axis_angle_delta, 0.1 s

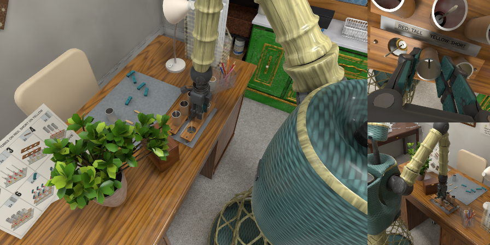R 465 -324 110, 0 0 -100, -21 -98 0, 38. Base. Camera 296 335 942, 21 -56 -80, -95 -32 -3

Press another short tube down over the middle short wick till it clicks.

position: 0.1 0.0 -1.4; gripper: 2.9
base: 0.0 0.0 0.0
